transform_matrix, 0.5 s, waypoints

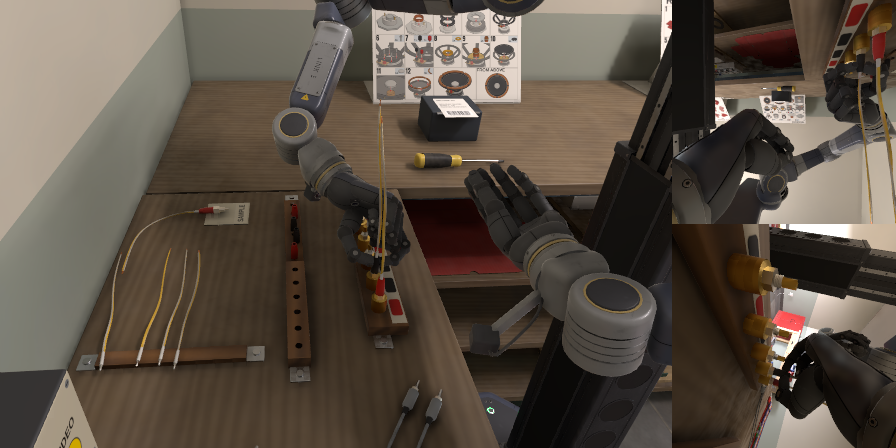R 314 18 59, 9 86 -50, -100 10 -1, 0, tips 16 36 106, 19 55 107, 6 44 63, -10 41 57, -21 41 51. L 204 33 196, 34 -82 46, 48 57 66, 0, tips 15 -41 123, 22 -51 126, 4 -50 125, -12 -51 122, -27 -53 109. Base. Camera 466 542 493, -14 -82 -56, -99 15 3
right matrix: -0.045 -0.995 0.087 0.314 -0.503 0.097 0.859 0.018 -0.863 -0.005 -0.505 0.059; gripper: 0.000; thumb: 0.016 0.036 0.106; index: 0.019 0.055 0.107; middle: 0.006 0.044 0.063; ring: -0.010 0.041 0.057; little: -0.021 0.041 0.051
left matrix: 0.810 0.481 0.336 0.204 0.000 0.572 -0.820 0.033 -0.587 0.664 0.463 0.196; gripper: 0.000; thumb: 0.015 -0.041 0.123; index: 0.022 -0.051 0.126; middle: 0.004 -0.050 0.125; ring: -0.012 -0.051 0.122; little: -0.027 -0.053 0.109
base: 0.000 0.000 0.000

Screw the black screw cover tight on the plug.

right matrix: -0.125 -0.966 0.224 0.319 -0.482 0.257 0.838 0.017 -0.867 -0.003 -0.498 0.058; thumb: 0.021 0.055 0.093; index: 0.023 0.039 0.096; middle: 0.006 0.045 0.062; ring: -0.010 0.043 0.056
left matrix: 0.809 0.482 0.337 0.204 0.000 0.573 -0.820 0.033 -0.588 0.663 0.463 0.196; thumb: 0.015 -0.044 0.123; index: 0.021 -0.048 0.125; middle: 0.005 -0.049 0.124
